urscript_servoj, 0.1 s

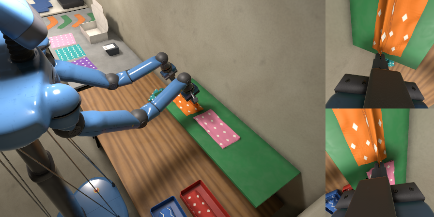R joints -9 51 62 -4 -88 -81, 779 -118 393, 42 0 -91, 91 -1 42, 3. L joints -10 51 61 -4 -87 -81, 781 107 393, 43 0 -90, -90 1 -43, 3. Torso joints 845. Base. Camera 73 -854 1348, 38 58 -72, 85 -53 2
servoj([-0.1606, 0.8863, 1.0792, -0.0695, -1.5319, -1.4167]) # right
rq_move(248) # right
servoj([-0.1782, 0.8966, 1.0569, -0.0769, -1.5198, -1.4117]) # left
rq_move(248) # left
set_torso([0.845])
set_base([0.000, 0.000, 0.0000])

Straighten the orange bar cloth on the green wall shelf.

servoj([-0.1605, 0.8751, 1.1058, -0.0881, -1.4214, -1.4158]) # right
rq_move(255) # right
servoj([-0.1804, 0.8867, 1.0821, -0.0991, -1.4114, -1.4087]) # left
rq_move(255) # left
set_base([0.000, 0.000, -0.0003])
